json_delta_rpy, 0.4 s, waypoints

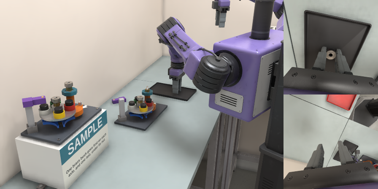R 449 -350 325, 0 0 -100, -82 57 0, 40. L 504 -94 18, 0 0 -100, -33 95 0, 26. Base. Camera -473 1036 653, 68 -61 -41, -68 -74 -1

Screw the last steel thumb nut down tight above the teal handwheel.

{"right": {"position": {"x": 0.3, "y": 0.0, "z": -0.1}}, "left": {"position": {"x": -0.1, "y": 5.6, "z": 17.8}, "rotation": {"roll": 0.0, "pitch": 0.1, "yaw": 1.0}, "grip": 0.16}}
